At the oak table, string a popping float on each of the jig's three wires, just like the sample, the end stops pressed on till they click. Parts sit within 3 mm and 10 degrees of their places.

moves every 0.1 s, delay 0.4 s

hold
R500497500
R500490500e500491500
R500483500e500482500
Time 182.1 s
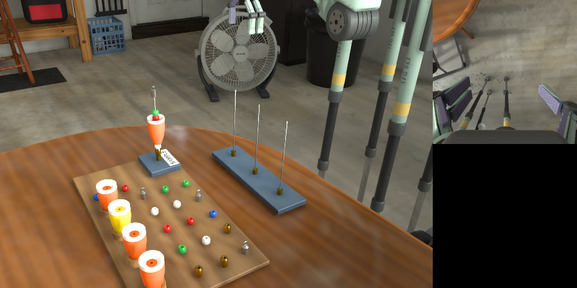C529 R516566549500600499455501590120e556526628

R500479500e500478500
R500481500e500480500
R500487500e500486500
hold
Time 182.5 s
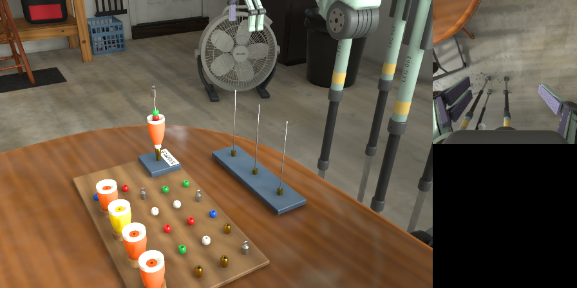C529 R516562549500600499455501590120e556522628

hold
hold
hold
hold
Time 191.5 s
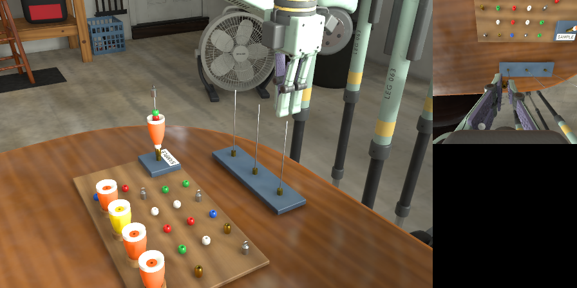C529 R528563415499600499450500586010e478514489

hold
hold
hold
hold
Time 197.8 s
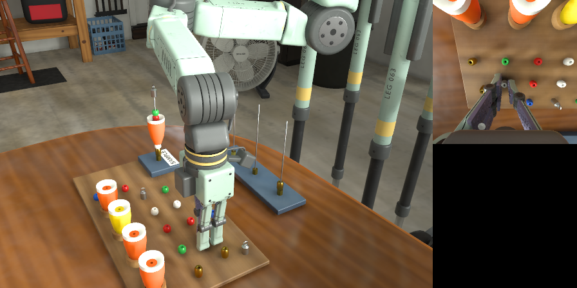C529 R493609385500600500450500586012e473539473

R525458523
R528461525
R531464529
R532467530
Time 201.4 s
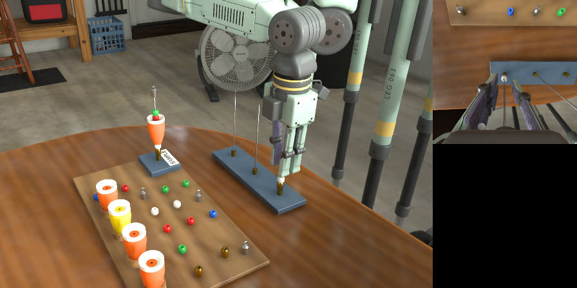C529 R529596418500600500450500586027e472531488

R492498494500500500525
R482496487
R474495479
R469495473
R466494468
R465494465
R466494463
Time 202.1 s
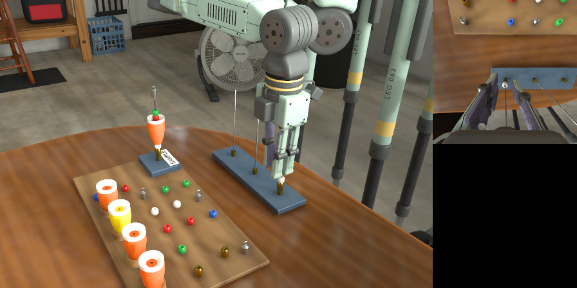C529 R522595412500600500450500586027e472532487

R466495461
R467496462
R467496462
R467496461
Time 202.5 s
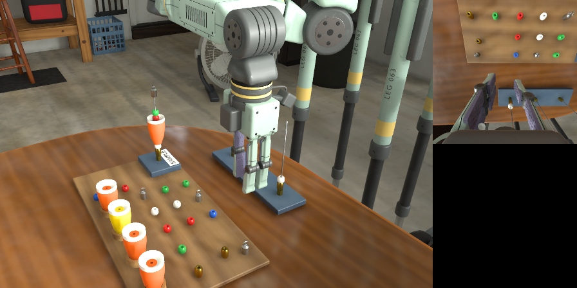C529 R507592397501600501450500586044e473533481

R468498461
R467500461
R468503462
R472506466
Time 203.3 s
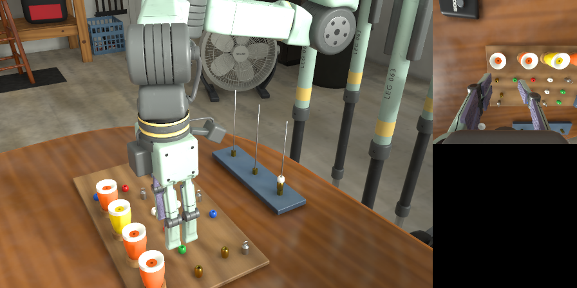C529 R478592365501600501450499586052e481537454

R499501499
hold
R500500500
hold
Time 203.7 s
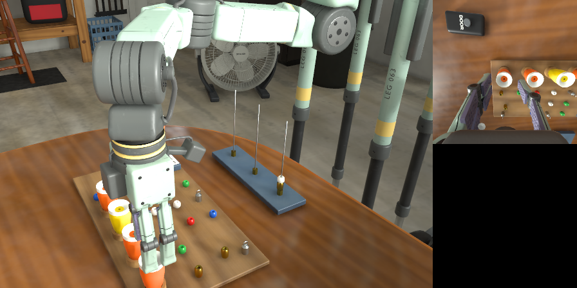C529 R474594360500600501450500586052e484538449

hold
R500512500
R500523500500500500497
R500523499
R500514500
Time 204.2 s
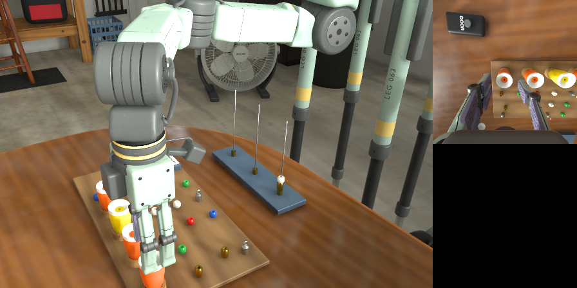C529 R474594360500600500450500586052e484538449

R501507500
hold
hold
R500500500500500500482
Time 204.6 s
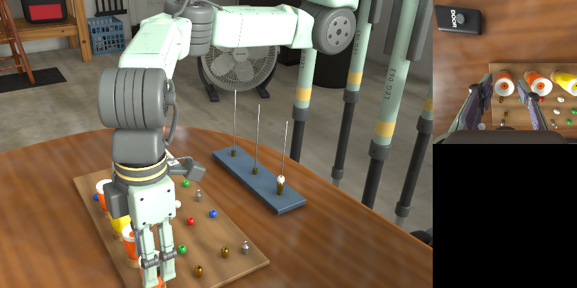C529 R474603360500600501450500586049e483542449

hold
hold
hold
hold
hold
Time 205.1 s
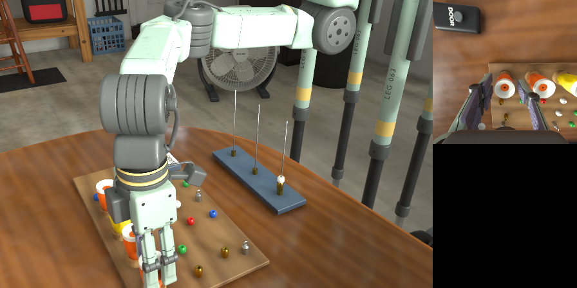C529 R474603360500600500450500586048e483543449

hold
hold
R501490501
R503478503
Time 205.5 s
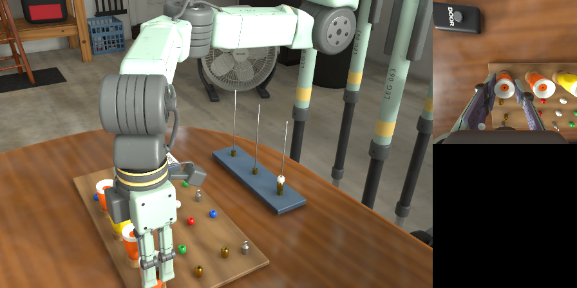C529 R474603360500600500450500586034e483543449

R508468509
R514464515
R520462521
R526462528
R529466532
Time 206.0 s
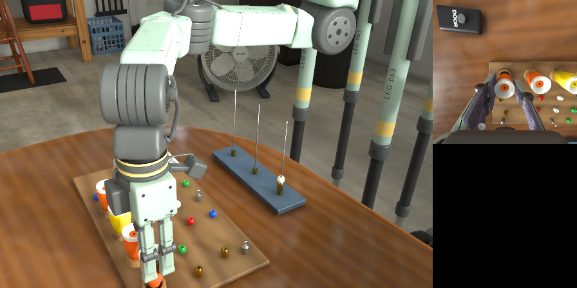C529 R475597361500600500450500586034e482538452

R531470534
R532473535
R534474536
R535476537
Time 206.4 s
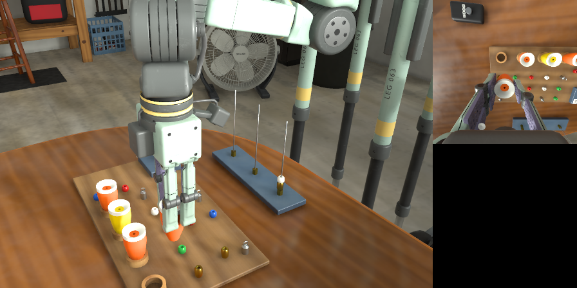C529 R485581371499600500450500586034e479529462

R534479537
R535481537
R536482538
R536484539
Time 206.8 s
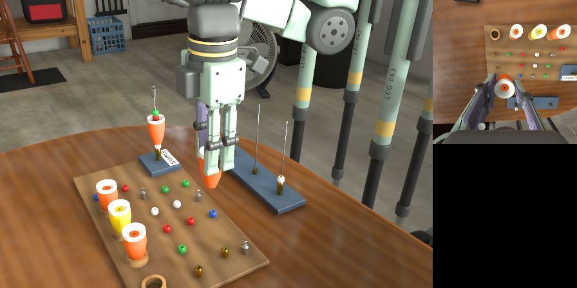C529 R499568386499600499450500586034e478521474

R535487539
R531492534e502490518
R525497526
R517500517
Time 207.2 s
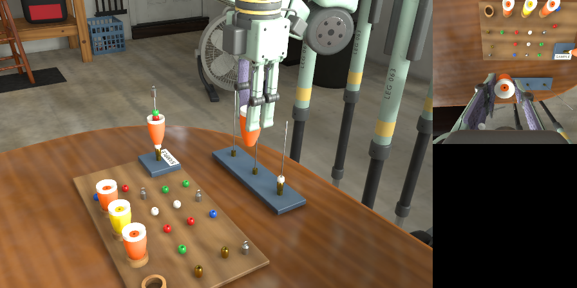C529 R514560403499600500450500586034e478516484

R510502510
R504502504500500499500
hold
hold
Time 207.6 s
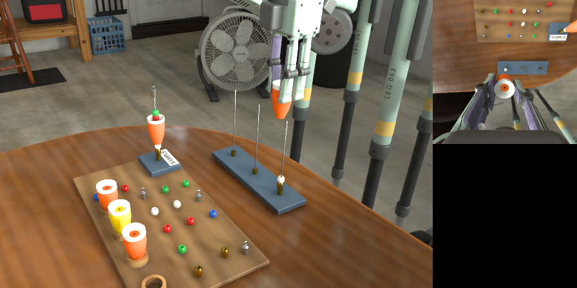C529 R527557416499600500450500586034e479512490

hold
R500504500
R500508499
R500510499
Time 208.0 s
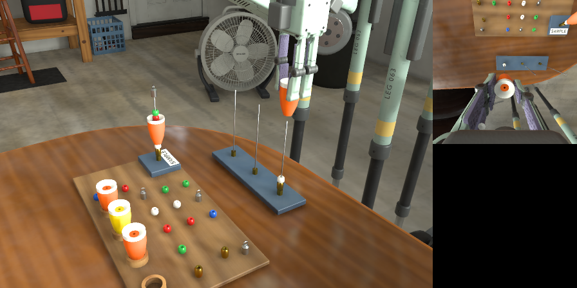C529 R529558418500600500450500586034e478513491

R500510500
R500513501
R500517500
R500525500
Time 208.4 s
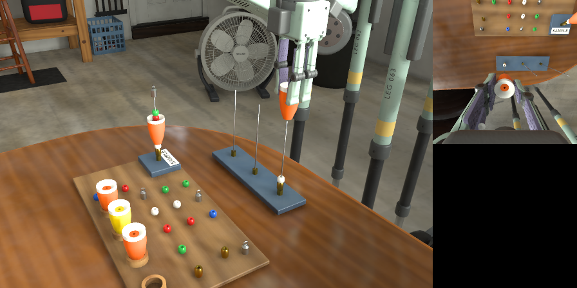C529 R529561417500600500450500586034e478514491

R500532500
R500536500
R500535500
R500534500
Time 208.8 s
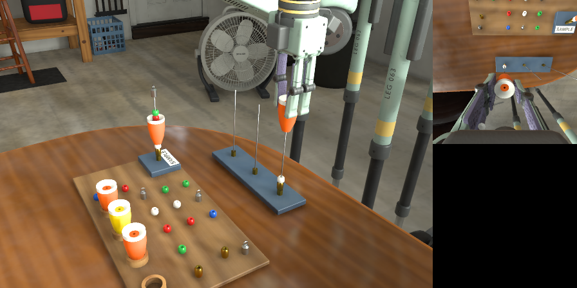C529 R529568418500600500450500586034e476517490

R500531500
R500521500
R500511500500500500518
R500504500
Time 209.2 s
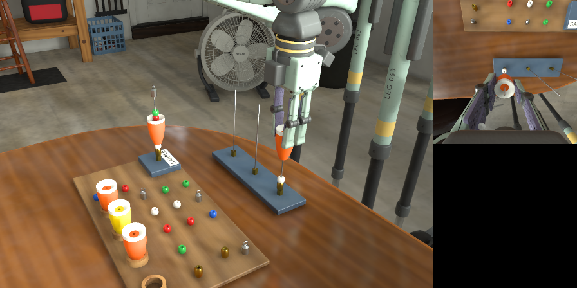C529 R529584418500600500450500586034e474524489

R500502500
hold
hold
hold
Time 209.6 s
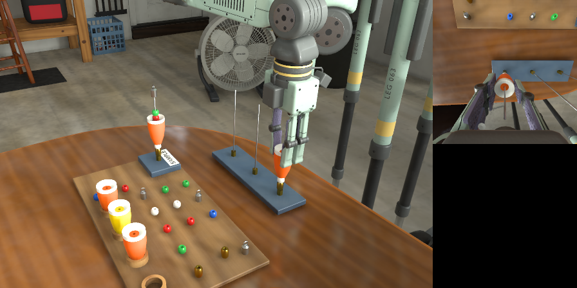C529 R529591417500600500450500586041e473526489

R491496496
R482492490
R473493485
R466496482
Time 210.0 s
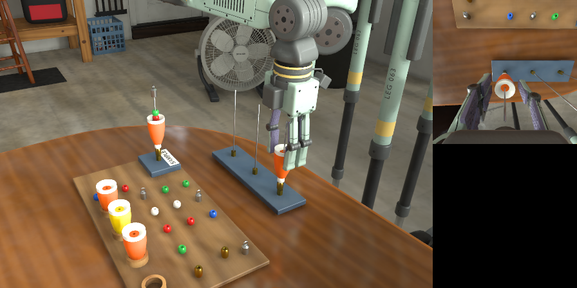C529 R529591417500600500450500586052e473527489

R462501481
R463507482499500501475
R463512483
R465514484
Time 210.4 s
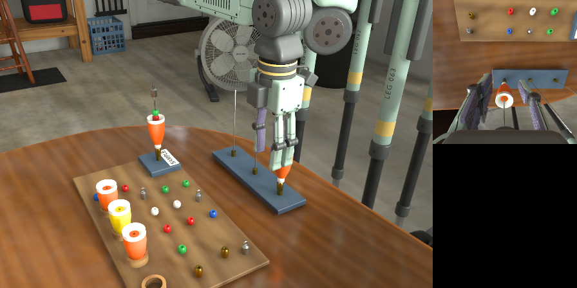C529 R517588412500600501450500586052e473528490

R465518484500500500500
R466520484
R470520486
R475520488
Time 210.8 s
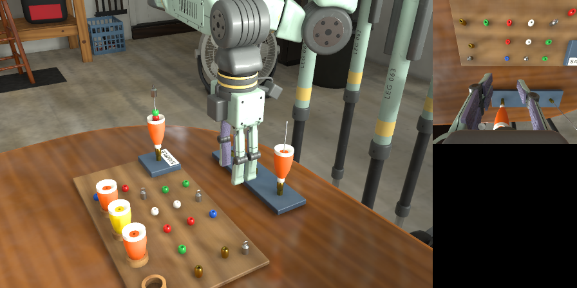C529 R501592404500600500450500586041e472532490

R484515492
R492509495
R497504498
hold
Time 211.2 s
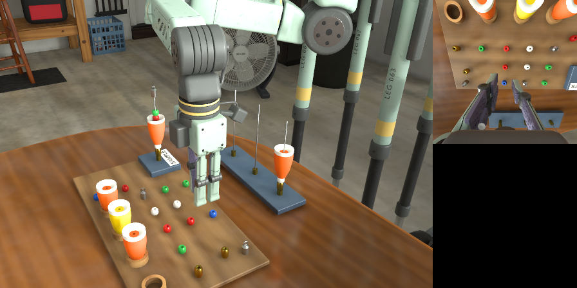C529 R488601398501600500450500586027e471538487

hold
hold
hold
R500511500
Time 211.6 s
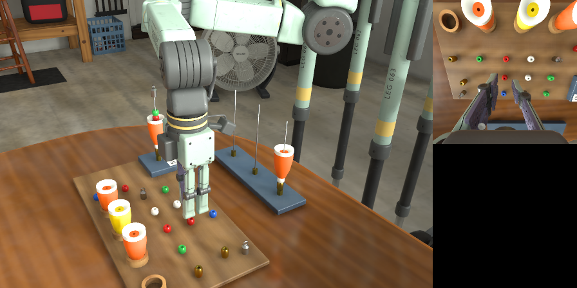C529 R486604397500600500450500586027e471539486

R500521500500500500497
R500521500
R500514500500500500483
R500507500
hold
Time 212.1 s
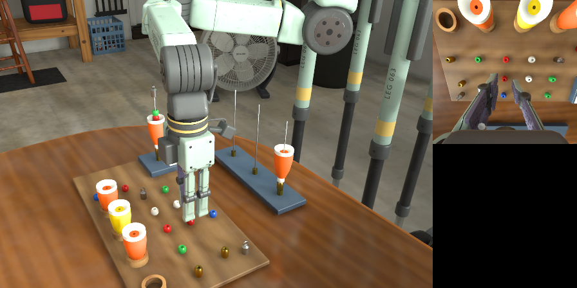C529 R486608397500600500450500586027e471541486

hold
hold
R501490501
R503478501
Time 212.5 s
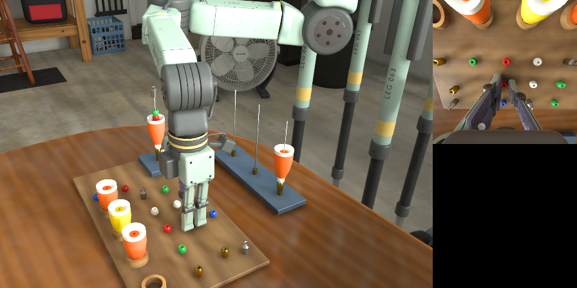C529 R486612397500600500450500586012e470543486

R507466503
R512461506
R518458509
R525456512
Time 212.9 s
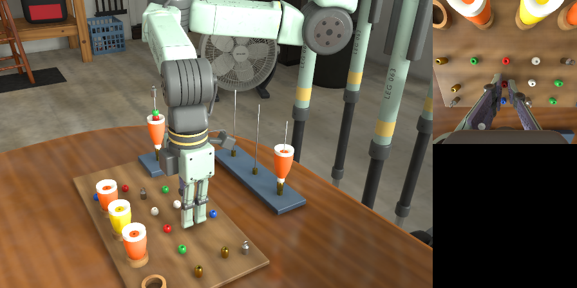C529 R486608397500600500450500586012e471541486

R530459514
R533462516
R536464518
R538466519
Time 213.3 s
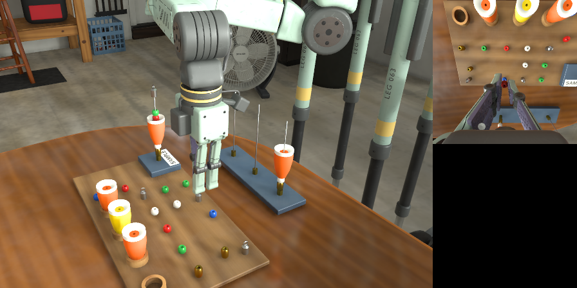C529 R494589401500600500450500586012e472531489

R540471519e508477503
R541475519
R537481518
R531489515e502497496
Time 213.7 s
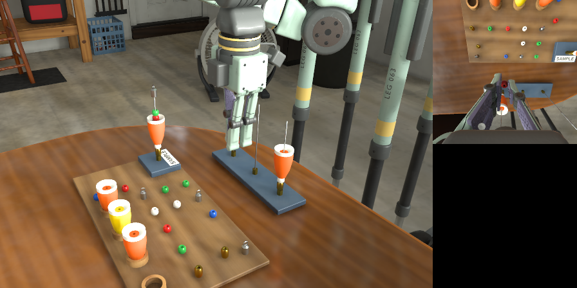C529 R509573408500600499450500586012e475522492

R521497510e497509492
R513502506e496512492
Re498507495
R502501500
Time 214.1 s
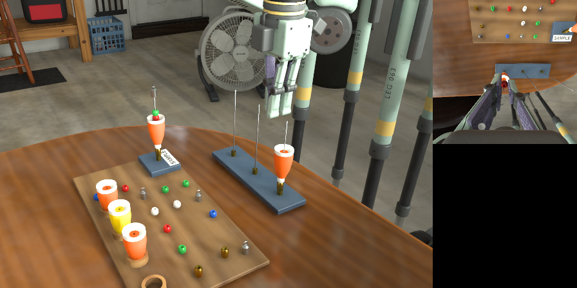C529 R525565416499600500450500586012e477515492

hold
hold
hold
hold
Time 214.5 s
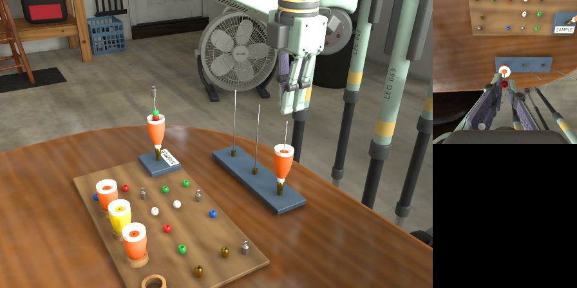C529 R529565418500600500450500586012e476518490

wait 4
R500507500
R500514501
R500514501
R500511500
R500512500
R500516500
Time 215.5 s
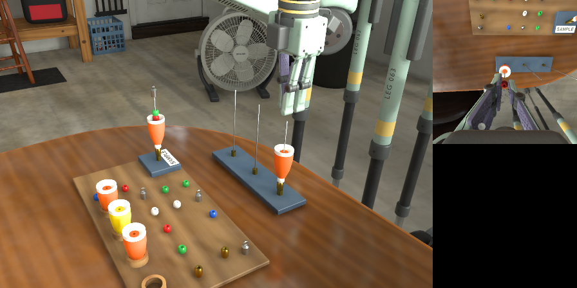C529 R529567418500600500450500586012e476519490

R500518500
R500517500
R500517500
R500517500
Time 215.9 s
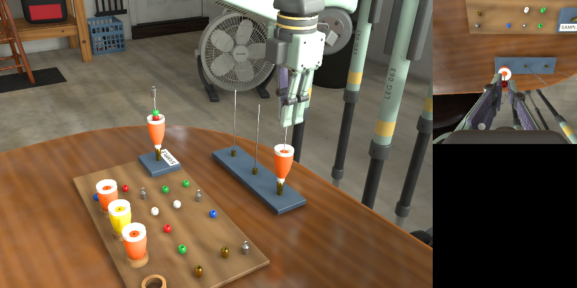C529 R529573418500600500450500586012e475522490

R500513500
R500509500500500500515
R500505500
hold
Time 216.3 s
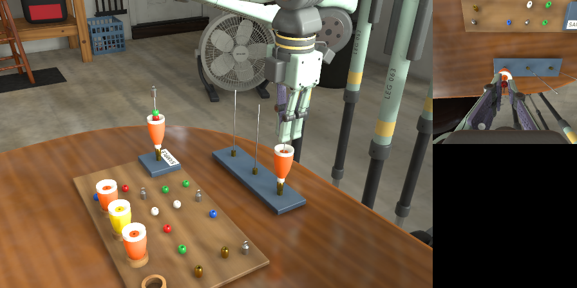C529 R529581418500600500450500586012e474525489

hold
R500500500
hold
hold
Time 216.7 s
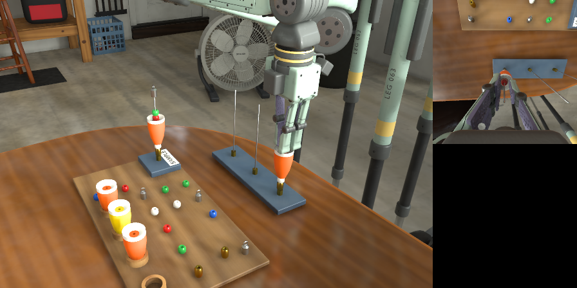C529 R529585418500600500450500586024e473527489

R491499494
R481499488
R473501481
R468504476
R466507473
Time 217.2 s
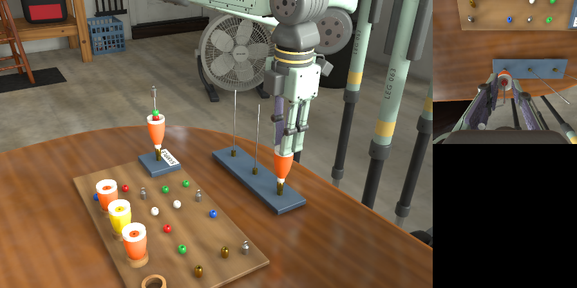C529 R527584417500600500450500586027e473527489

R467509472
R468511472
R469513472
R470515472
